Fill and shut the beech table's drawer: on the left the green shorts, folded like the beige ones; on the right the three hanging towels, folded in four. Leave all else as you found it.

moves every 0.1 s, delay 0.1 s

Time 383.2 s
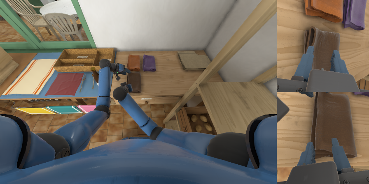C558 R482651358510570571595472515035e529645268 L479652395557573538581443490037e447635298 E500558

hold
hold
R500499500 L500499500
R500495500e500496500 L500495500e500496500
R500489500e500489500 L500489500e500489500
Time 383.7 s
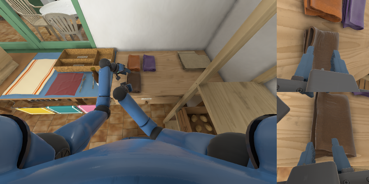C558 R482650358510570570595472515035e529645268 L480651395557573537581443490037e447635298 E500558

R500482500e500482500 L500482500e500482500
R500476500e499479501 L500476499e500479501
R500473499e498478501 L500473499e500478502
R500477499e499479500 L500476500e500479501
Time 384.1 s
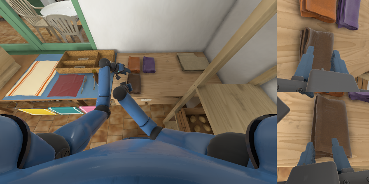C558 R482649358510570571595472515035e529645268 L479650395557573537581443490037e447635298 E500558

R500479500e500480500 L500479500e500479501
R500481500e500480500 L500481500e500480500
R500480500e500480500 L500480500e500480500
R500480500e500480500 L500480500e500480500
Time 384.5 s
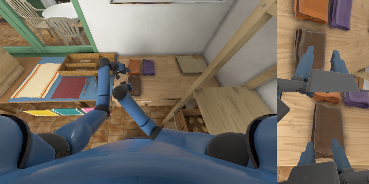C558 R482648358510570570595472515035e528645269 L479649395557573537581443490037e447635298 E500558

R500479500e500480500 L500479500e500480500
R500482500e501481499 L500482499e500481499
R500487500e502482498 L500487499e500482498
Re502490498
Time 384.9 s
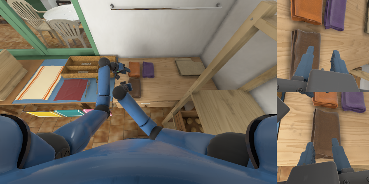C558 R482648358510570571595472515035e528645269 L479649395557573537581443490037e447635298 E500558

hold
hold
hold
hold
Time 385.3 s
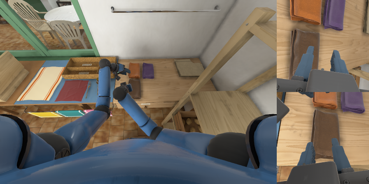C558 R482650358510570570595472515035e529645268 L479651395557573537581443490037e447635298 E500558

R504500496500500501503
R510502493500500502505
R516505489501500503500
R520507486501501504510 L501499500
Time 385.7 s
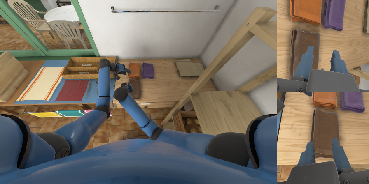C558 R484651356508570570595474515035e531646267 L479651395557573537581443490037e447635298 E500558

R523510484500501505500
R524513483500501506504
R524515483501501506500
R522516484501500506500
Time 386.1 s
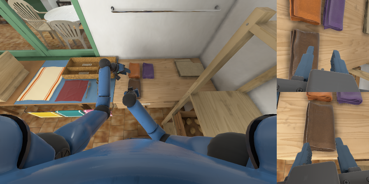C558 R492654350505570571597480514049e542650258 L480651395557573537581443490037e447635298 E500558

R520518485502500505500
R519520485502501504505
R518523486502501504500
R517525486503500504500
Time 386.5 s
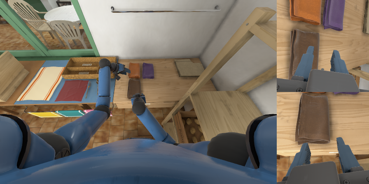C558 R502663342499569573598488513054e554652245 L479651395557573537581443490037e447635298 E500558

R516528486503500504500
R515530487503500504504
R514530490503500504500
R513531491503500504500
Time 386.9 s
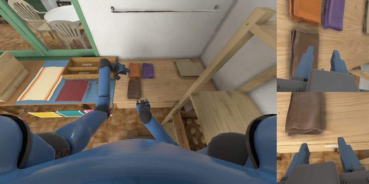C558 R509676337495565576599494512058e565651233 L479651395557573537581443490037e447635298 E500558

R511531493503500504500
R509531495502500503500
R509533497501500502500
R509534498
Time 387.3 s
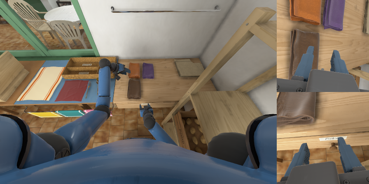C558 R514688334492562578599499512058e570649226 L479651395557573537581443490037e447635298 E500558

R508535498
R507535499
R506534501
R506533503
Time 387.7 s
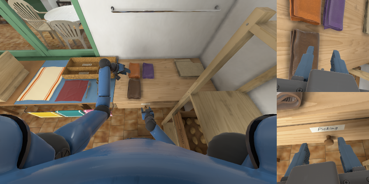C558 R518705333491561578599500512058e569649225 L480651395557573537581443490037e447635298 E500558

R503529508
R500524513
R498520517
R498516519
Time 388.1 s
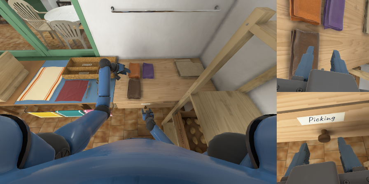C558 R520717336491561578599500512058e565650229 L479651395557573537581443490037e447635298 E500558

R498511516
R499507510
R499504505
hold
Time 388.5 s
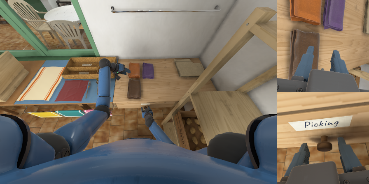C558 R519724343491561578599500512058e560651236 L480651395557573537581443490037e447635298 E500558

R500499500
hold
R500499500500500500493
hold
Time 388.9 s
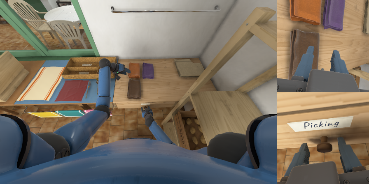C558 R519724344491561578599500512058e560652236 L480651395557573537581443490037e447635298 E500558

R500500500
hold
R500500500500500500493
hold
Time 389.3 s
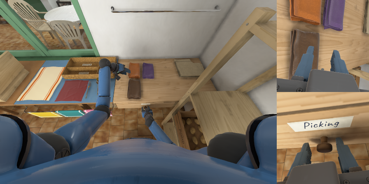C558 R519724344491561578599500512045e560652236 L480651395557573537581443490037e447635298 E500558

R500499500500500500493
hold
R500500499500500500493
hold
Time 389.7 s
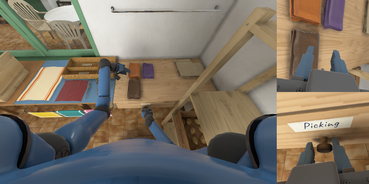C558 R519724344491561578599500512037e560651236 L480651395557573537581443490037e447635298 E500558

R498500499500500500493
hold
hold
hold
R498500499500500501493 B496500500
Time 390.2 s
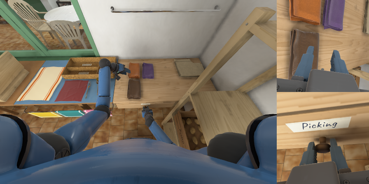C558 R519724344491561579599499511029e559652236 L479651395557574537581443490037e446635298 E500558

R497500499500500501504 B485500500
B470499500
B456499501
R498500490 B447499501
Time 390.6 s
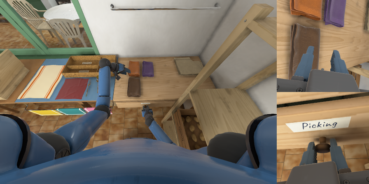C558 R519724343491561579599499511029e559651233 L479652394557574537581443490037e446635295 E500558

B443499500
B445499500
B452499500
B464499500
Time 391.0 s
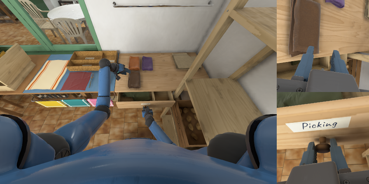C558 R519724345492561579599499511029e559652240 L479651395557573538581443489037e446635302 E500558

B478499500
B492500500
hold
hold
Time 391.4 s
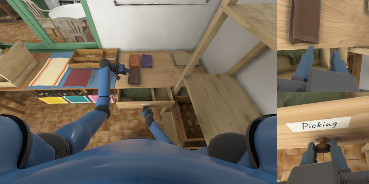C558 R519724345492561579599499511029e559652237 L479650395556573538581443489037e446635299 E500558

hold
hold
R500499499500500500500 L499499499
R500499498 L496502498500501501500
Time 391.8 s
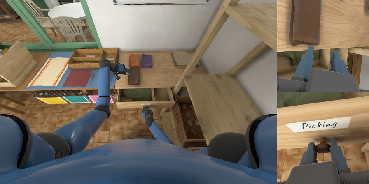C558 R519724344492561578599499511029e559651236 L479651395557573537581443489037e446635298 E500558

R499499496499500500500 L492503496500502503503
R499499493498499500500 L487505492500503505500
R499499490497499500500 L484506488501504507504
R499499487497499500500 L480507485501505508500
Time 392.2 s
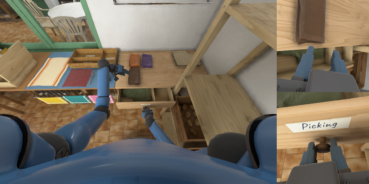C558 R520724342492563577599500511029e560651234 L475653392554577535584447486040e446636296 E500558

R499499486497499499500 L478508484501506509503
R499500486496499499500 L477509484501506509500
R500500486496499499500 L477509484501506509500
R500500486496498500500 L477508484501506510500
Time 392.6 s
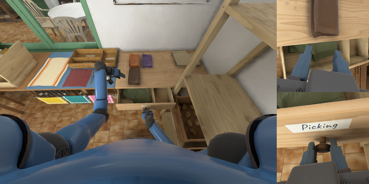C558 R519724339492566575599500512029e561651233 L467657387547582533588458479044e444638293 E500558

R500500486496498500500 L478508482500505510504
R500500486496499499500 L479507482500505509500
R500500486496499499500 L479507482501506509503
R499500486496499499500 L479508481501506510500
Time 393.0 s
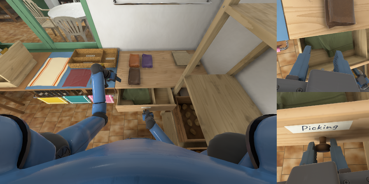C558 R520724334491570571599500513029e563650230 L456661379536588530591473470051e442641289 E500558

R499500486496499499500 L480507481501506510500
R499500486496499499500 L481506481501506509500
R500500487496498500500 L481506481500506509505
R499500487496498500500 L481506480500506510500
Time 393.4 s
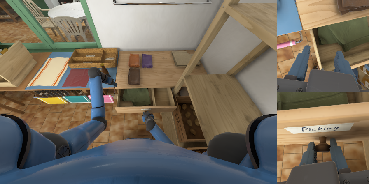C558 R520724329491574567599500514029e565650228 L447664371526592529591487461056e442644283 E500558

R499500486496499499500 L481506480501506510500
R499500486496499499500 L482505479501505509500
R499500486496499499500 L482505479501505509505
R499500486496498499500 L482505479501506509500
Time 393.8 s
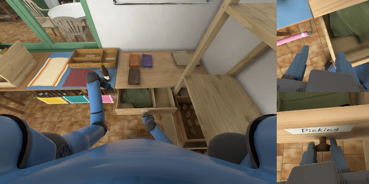C558 R520724325491577563599500515029e566649226 L439667362515595528588500453061e442646276 E500558

R499500487496498499500 L483505478501506510500
R499500487496498499500 L483504478500506510500
R499500486496499499500 L483504478500506509504
R499500487496499500500 L483504477501506509500
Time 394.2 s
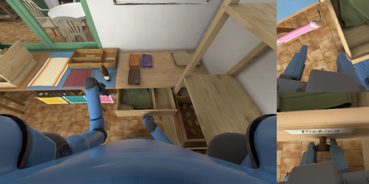C558 R520725321490580560599500517029e568649225 L432669354505596528583512446061e443649267 E500558

R499500487495499500500 L483504476501506510503
R499500486495498499500 L483504476501505510500
R499500486496498499500 L484504476501505509500
R499500487496499499500 L485503476501506509500
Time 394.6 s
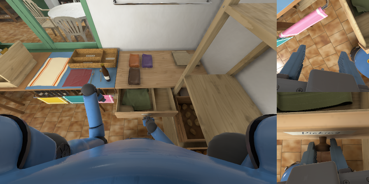C558 R520725317490583555598500518029e569648224 L425671344493595530576524439068e444651257 E500558

R499500487496499499500 L485503475500506510505
R499500487496499500500 L484503475501506510500
R499500487496498500500 L485503475501506509500
R499501487496498499500 L487502476501505508500
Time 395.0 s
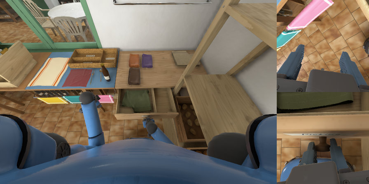C558 R520725312491586550598500519029e571648222 L417672332481593533564537432073e447652244 E500558

R499501488496499499500 L490501479500504507500
R499501490 L492501485500503506500
R499501493497499500500 L494501490501502504503
L497501494
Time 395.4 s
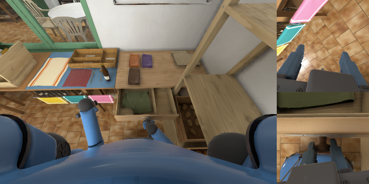C558 R520725310491587548598500520029e572647222 L413673324474590535556543429073e450651234 E500558

hold
hold
hold
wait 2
R498500496499500500516
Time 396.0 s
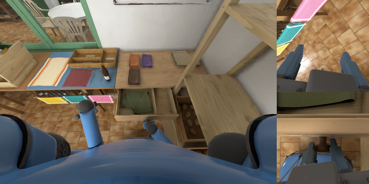C558 R520725309491588547598500520029e572647222 L413673323474590535555544429076e451651232 E500558

hold
hold
R499500498 L499499499
hold
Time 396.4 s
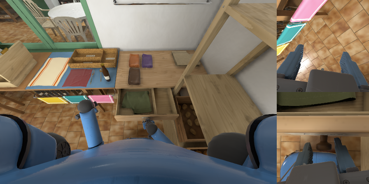C558 R520725309491588546598500520045e573647222 L413673324474590535555544429076e451651233 E500558

hold
R501500501500500500510
hold
R500500500
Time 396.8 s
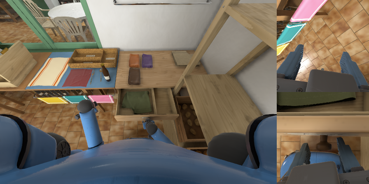C558 R520725309491588546598500520055e572647222 L413673324474590535555544429076e451651233 E500558

hold
R500500499
R500500497
R500499494
R499498489
R500499483
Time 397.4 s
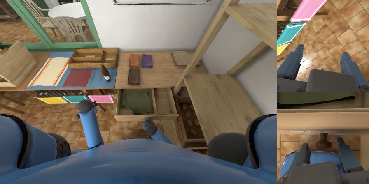C558 R520725308491588546598500520055e573647222 L413673324474590535555544429076e451651233 E500558

R502499479
R509503478497502500493
R519510480494504500500
R528517482493505499487
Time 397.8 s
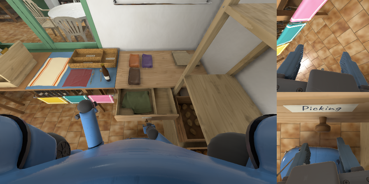C558 R521724300491589546598500520055e580645220 L413673324474590535555544429076e451651233 E500558

R533523483493505499500
R531525484493505499482
R527526485493505499500
R523528486493504499494
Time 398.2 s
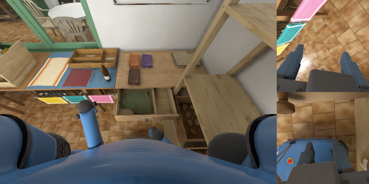C558 R533733292495593536599501513037e577643211 L413673324474590535555544429076e451651233 E500558

R521531488494504499500
R519533489494504500495
R517534489494504500500
R515535489494503499495
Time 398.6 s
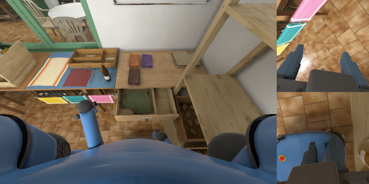C558 R544748286498597526600501505026e568644210 L413673324474590535555544429076e451651233 E500558

R512536489494503499500
R508533490494503500500
R504529489493502500500
R502523490494501499500
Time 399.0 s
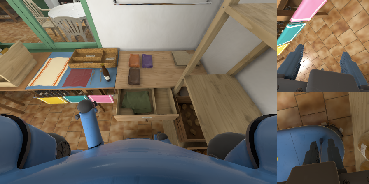C558 R549762281499598518600501501021e560648217 L413673324474590535555544429076e451651233 E500558

R500516492496500500500 L500500500
R499509494497500500500
R500504497
hold
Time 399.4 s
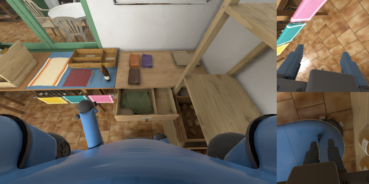C558 R549772277500599510600500499021e559649223 L413673324474590535555544429076e451651233 E500558

hold
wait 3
R500500501
hold
hold
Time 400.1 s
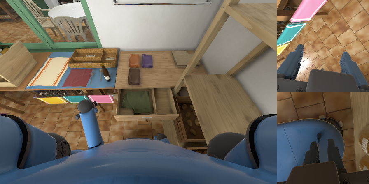C558 R550772277500600510600500499021e559650224 L413673324474590535555544429076e451651233 E500558

hold
B502501497
B506502488
B511504475
B517506463
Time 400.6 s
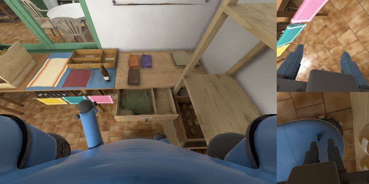C558 R550772278500599510600500499021e559650225 L413673324474590535555544429076e451651233 E500558

B523508452
B527509443
B530510435
B532510429
